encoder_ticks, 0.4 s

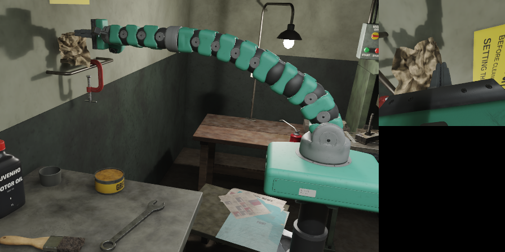R joints -86 21 0 7 13 0 76, 98 964 1396, 7 100 -2, 0 2 100, 1. Torso joints 431. Camera -1177 220 1526, 92 20 -33, 23 -97 5
1071,2285,2048,2126,2200,2052,2917,1,431

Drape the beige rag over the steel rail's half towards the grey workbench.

1167,2283,1978,2160,2228,2021,2958,0,431
